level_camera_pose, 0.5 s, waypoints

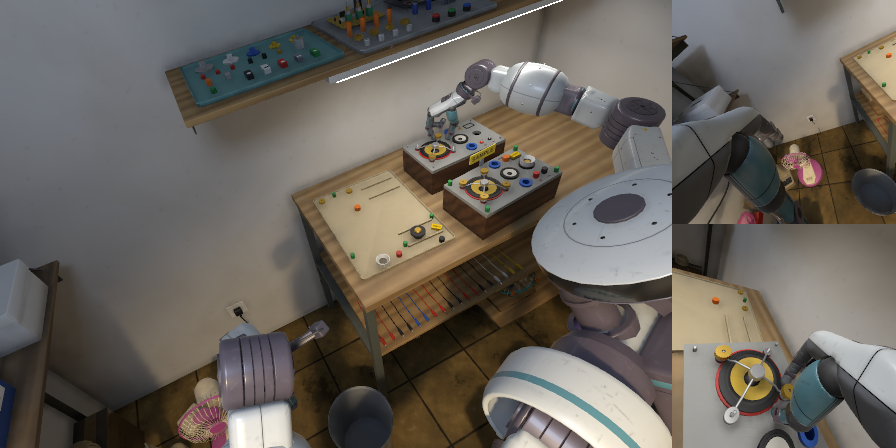R 267 802 1240, 0 100 1, -94 0 34, 16, tips 22 33 153, 23 85 155, 9 54 93. L -232 650 306, 0 100 0, 69 0 -72, 119, tips 21 14 152, 30 -130 154, 6 -130 154. Base. Camera 944, -11 69 72, 99 16 0
R567701560500600501406500534016t500500500i500500500m500500500 L442663327500600500569500428119t500500500i500500500m500500500 B500500500

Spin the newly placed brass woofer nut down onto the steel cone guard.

R562701560500600500406500534015i500499500 B500500499
